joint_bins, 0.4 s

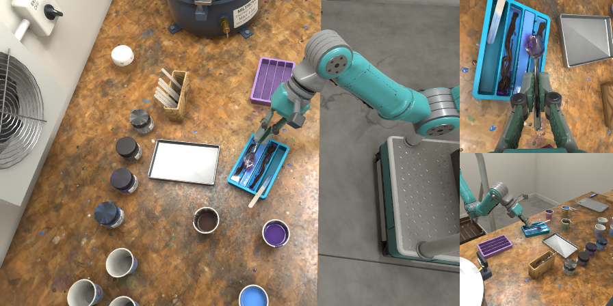R joints -7 36 95 21 -95 108, 1030 177 71, 48 43 -76, 87 -14 47, 6. Camera 1030 523 719, 10 -41 -91, -99 -13 -5

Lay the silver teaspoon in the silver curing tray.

151 134 84 217 135 163 9
